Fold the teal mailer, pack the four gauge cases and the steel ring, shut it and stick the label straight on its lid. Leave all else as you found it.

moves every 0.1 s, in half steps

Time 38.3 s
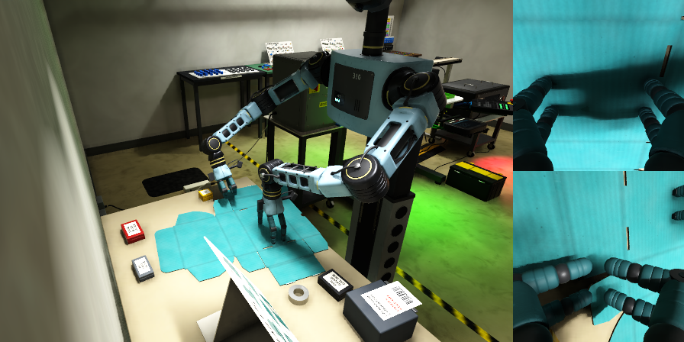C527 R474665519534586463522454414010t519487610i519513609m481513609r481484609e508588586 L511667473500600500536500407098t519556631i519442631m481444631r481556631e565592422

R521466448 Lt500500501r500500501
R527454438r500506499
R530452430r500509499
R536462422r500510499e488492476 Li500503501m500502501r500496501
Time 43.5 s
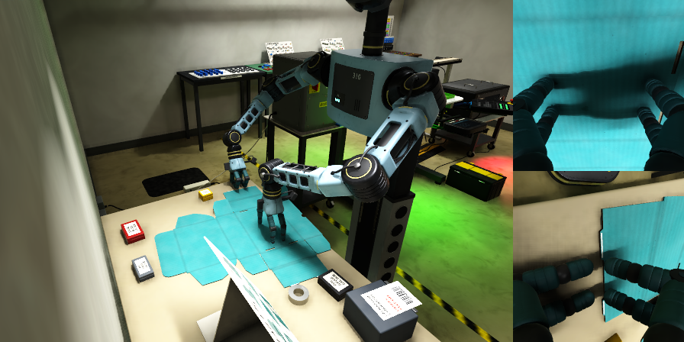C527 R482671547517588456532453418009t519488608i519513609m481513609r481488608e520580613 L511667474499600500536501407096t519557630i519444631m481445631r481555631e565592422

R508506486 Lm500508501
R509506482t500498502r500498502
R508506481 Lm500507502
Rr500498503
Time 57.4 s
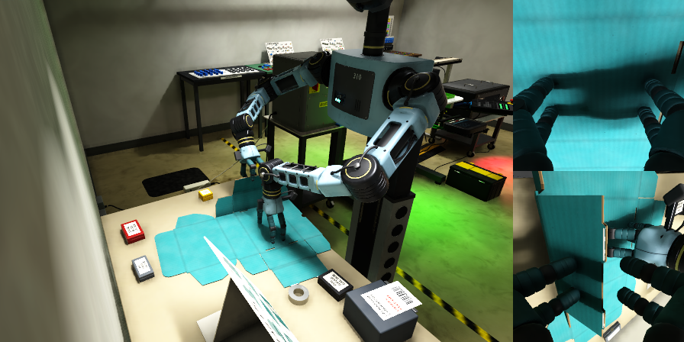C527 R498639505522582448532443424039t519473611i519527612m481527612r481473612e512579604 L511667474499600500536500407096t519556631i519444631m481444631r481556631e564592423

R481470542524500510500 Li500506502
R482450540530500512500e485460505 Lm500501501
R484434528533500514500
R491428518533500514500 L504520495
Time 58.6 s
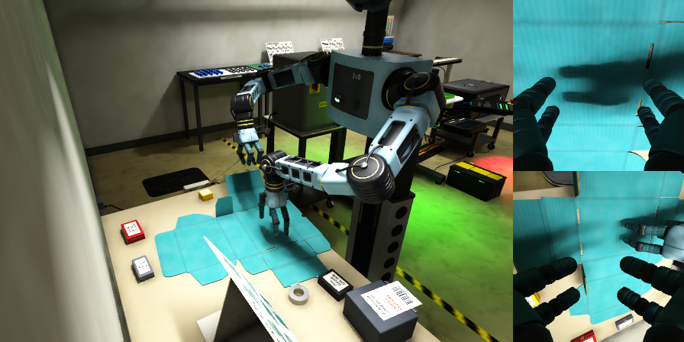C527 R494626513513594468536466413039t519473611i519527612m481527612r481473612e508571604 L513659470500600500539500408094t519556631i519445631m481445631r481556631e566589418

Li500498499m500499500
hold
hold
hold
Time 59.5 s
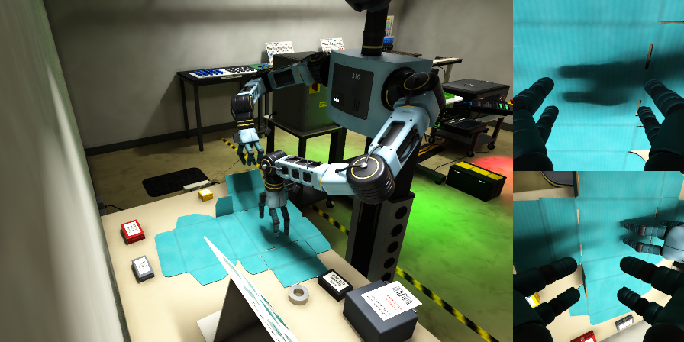C527 R495626513513594468536466413039t519473611i519527612m481527612r481473612e508571604 L513659470500600500539500408095t519556631i519444631m481444631r481556631e566589418

hold
hold
R515518467520500508500t500488511i500513513m500513513r500487513 L497482460509500504500t500488500i500512499m500511500r500489500
R530540437537498515500t500478519i500522519m500522519r500478519 L491466416520500508500e549468433
R541566411550498520500t500474517i500526516m500526517r500474517 L483460378530500512500t500488496i500513495m500511499r500489498
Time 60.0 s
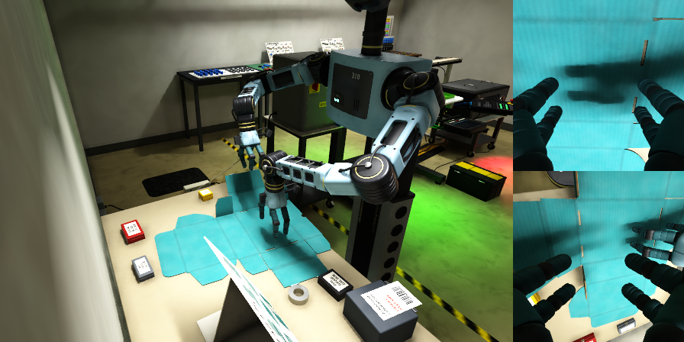C527 R496629510511596475537473411060t519461623i519538623m481538623r481462623e505573598 L512657467499600504539504408079t519547631i519452631m481451631r481549631e569587414

R544584403551500523500 L478468359536500517500t500487486i500515486m500511490r500489489
R538602416539500520500t500492502 L472490357540500518500t500485482i500516483m500513485r500486484
R532616437524500514500 L467514359542500519500t500487485i500513485m500515483r500485483
R524620462511500509500r500499500 L462532366544500520500t500491490i500509489m500512486r500488487
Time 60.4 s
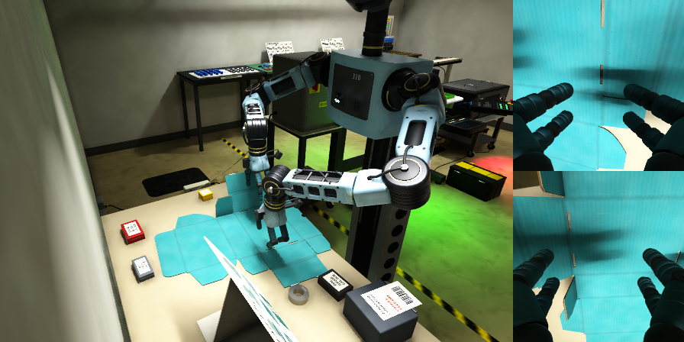C527 R501643496502600499539498408095t519444631i519556631m481555631r481444631e501580574 L508654445491597524537526411044t519530614i519470615m481466619r481533618e581583403

R515616478e520542450 L461548378541498521500t500491495i500508494m500510490r500491491
R510606491e519536469 L470562408530498517500t500491497i500509496m500509494r500492495
R506594496 L481572440519498512500t500490499i500510498m500509497r500491497
R504572500 L492560471t500495499i500506499m500510499r500490499
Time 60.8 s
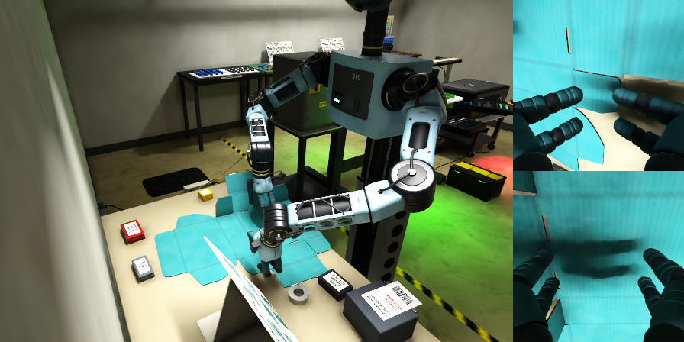C527 R503661493500600501539501408096t519444631i519556631m481556631r481444631e504587567 L502663429483589542535546418023t519519609i519480609m481478609r481522609e583586404

R503550503 Lt500495500i500505500m500505500r500495500
R503536503 Li500505500m500505500r500495500
R503530503 L503504503t500499499i500502499m500502499r500498499
R501522503 Lt500494496i500509494m500510494r500489494
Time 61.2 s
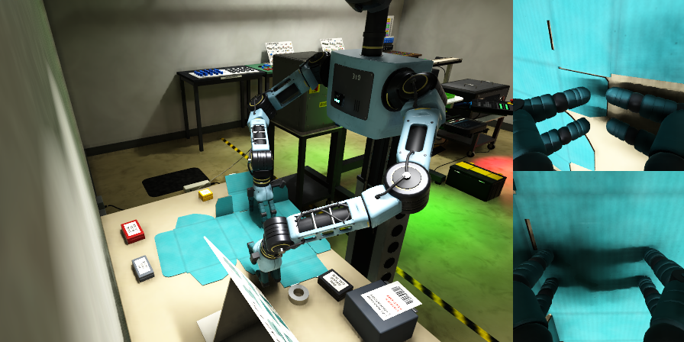C527 R503667493500600500539500408096t519444631i519556631m481555631r481443631e506589566 L502667428482588544534547419012t519514609i519485609m481484609r481516609e582588406

Rm500501500 Lt500497499i500504498m500504498r500496498
Lt500494496i500509494m500509494r500491494
L497504501t500502502i500497503m500498503r500503503
Rt500501501i500501500 L497514501t500503503i500496504
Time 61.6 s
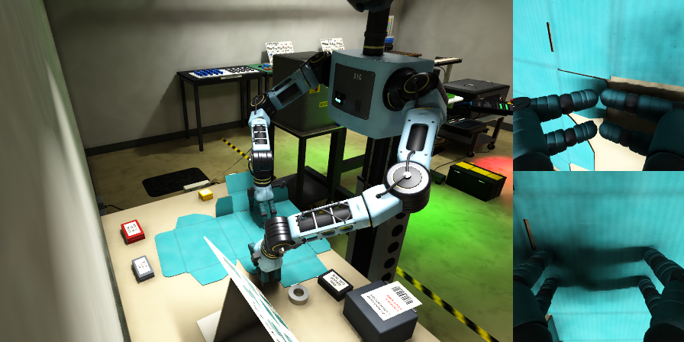C527 R503667493499600500539500408096t519443631i519556631m481555631r481443631e506589566 L502667428482588543534547419001t519509606i519492604m481491605r481508605e582588406

Rm500502500r500502501 L497526503
L498528504
L498524504
L498514504
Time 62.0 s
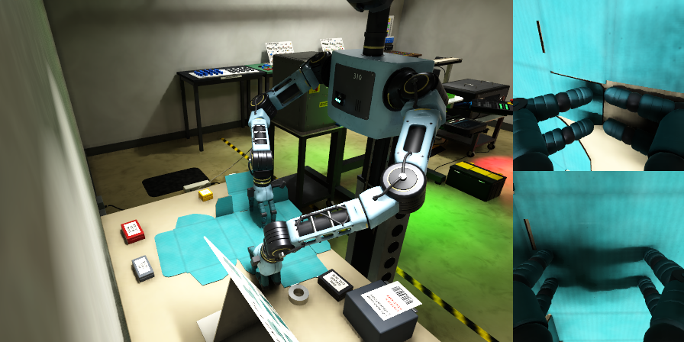C527 R503667493500600500539500408096t519443631i519556631m481555631r481443631e506589566 L502671428482588543534547419009t519513609i519487609m481487609r481513609e581590408

Rt500501501m500503500 L498506506
Rr500503501 L496504509
Rt500502501 L493504512
L492504514t500501501r500501501
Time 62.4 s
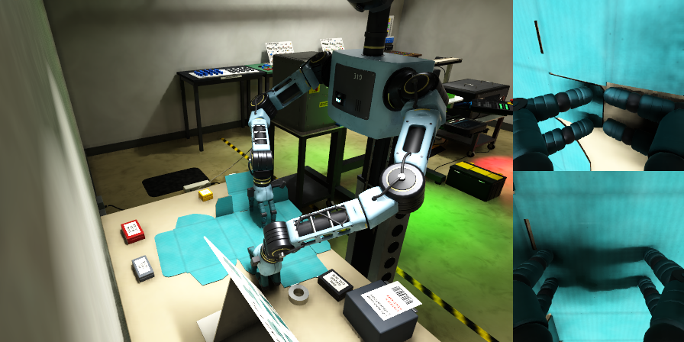C527 R503667493500600500539500408096t519444631i519556631m481555631r481443631e506589566 L502671429482588543534547419009t519512608i519487609m481487609r481512608e580590408

Rr500503500 L493502512
L496502509t500502501r500501502
hold
Rm500503500
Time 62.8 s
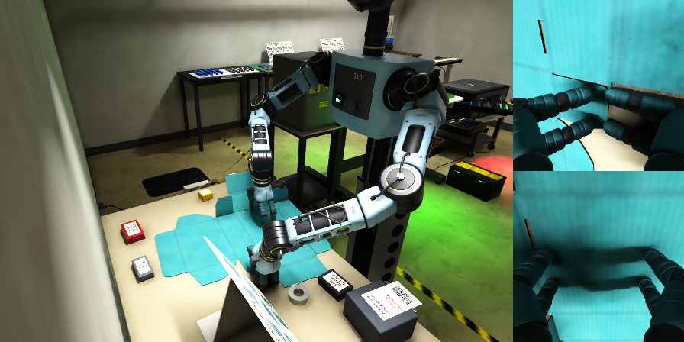C527 R503667493500600500539500408096t519444631i519556631m481555631r481444631e506589566 L501671430482588543534547419010t519513609i519487609m481487609r481513609e580590409

L498504506t500501501
Ri500501501m500504500
Rt500502500 Lt500501502r500501502
L498502506
R500520504i500501500 L498496506
R501516503r500501501 L498490506
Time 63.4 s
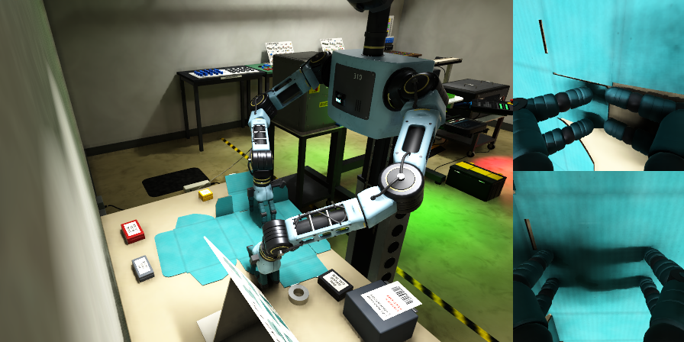C527 R503667493500600500539500408096t519444631i519556632m481557631r481445631e506589566 L501671430482588543535547419010t519514609i519487609m481487609r481514609e580590408

L497480507
L497472507r500499501
Rm500501499r500501501 L495464511t500499499r500498500
R500516504 L494460515t500498499r500498499
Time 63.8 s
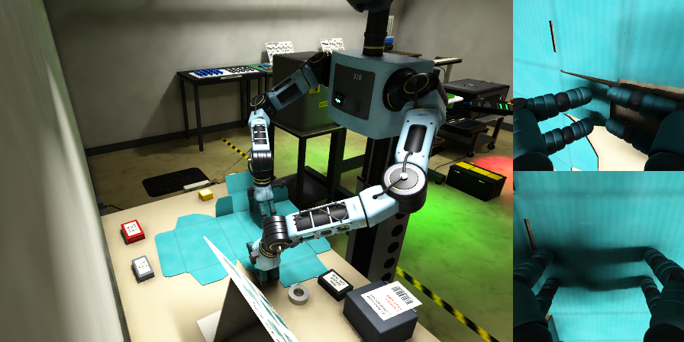C527 R503667493500600500539500408096t519444631i519556631m481558631r481444631e506589566 L501668430482588543535547419012t519515611i519487609m481487609r481515611e581589407

Rm500500499r500501501 L492458520t500498498r500497498
Rt500502501 L488458523t500497498e496482490
Rm500499500r500501501 L486458529r500497498
Rm500499501 L486462533r500497499
